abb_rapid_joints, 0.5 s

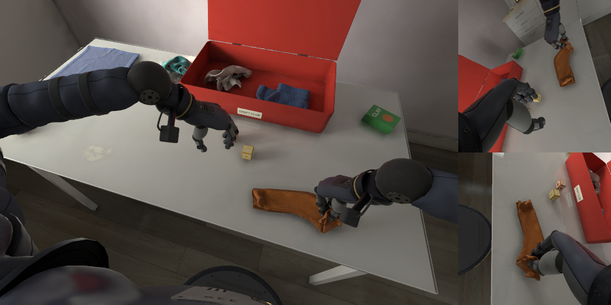R joints 68 59 -91 130 61 -66 25, 363 -172 64, -21 -24 -95, 61 73 -32, 0, tips 14 39 125, 20 54 126, 3 52 125, -13 47 122, -28 49 109. L joints 67 61 -73 127 77 -58 4, 427 136 161, 0 1 -100, -48 88 0, 44, tips 15 -17 124, 21 -77 125, 4 -76 125, -13 -77 121, -28 -79 109. Torso joints 639. Base. Head 15 55. Camera 120 19 600, 55 15 -82, 26 -97 0
T_ROB_R: MoveAbsJ [68.5,59.0,-91.2,130.3,61.4,-65.5,25.0], vmax, fine, tool0;
T_ROB_R: g_MoveTo 0.0;
T_ROB_R: Set_thumb [14.0,38.8,125.4];
T_ROB_R: Set_index [20.2,53.6,126.4];
T_ROB_R: Set_middle [3.5,52.2,125.4];
T_ROB_R: Set_ring [-12.8,47.1,121.6];
T_ROB_R: Set_little [-27.6,49.3,109.2];
T_ROB_L: MoveAbsJ [67.4,60.6,-72.7,126.9,77.3,-57.8,3.7], vmax, fine, tool0;
T_ROB_L: g_MoveTo 43.8;
T_ROB_L: Set_thumb [14.8,-17.4,124.5];
T_ROB_L: Set_index [20.8,-76.5,125.3];
T_ROB_L: Set_middle [4.1,-76.0,125.5];
T_ROB_L: Set_ring [-12.7,-77.0,121.5];
T_ROB_L: Set_little [-27.9,-78.9,108.8];
Set_torso [639.3];
Set_base [0.0,0.0,0.0];
Set_head [14.9,55.1];

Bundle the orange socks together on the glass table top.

T_ROB_R: MoveAbsJ [69.8,51.7,-91.8,124.6,64.5,-71.4,25.7], vmax, fine, tool0;
T_ROB_R: Set_thumb [17.8,66.4,113.8];
T_ROB_R: Set_index [19.5,37.1,119.5];
T_ROB_R: Set_middle [4.2,46.5,122.7];
T_ROB_R: Set_ring [-12.8,47.7,121.6];
T_ROB_R: Set_little [-27.6,50.0,109.1];
T_ROB_L: g_MoveTo 44.1;
T_ROB_L: Set_thumb [15.0,-17.2,124.5];
T_ROB_L: Set_index [20.8,-76.6,125.3];
T_ROB_L: Set_middle [4.1,-76.1,125.4];
T_ROB_L: Set_ring [-12.7,-77.1,121.5];
T_ROB_L: Set_little [-27.8,-79.1,108.8];
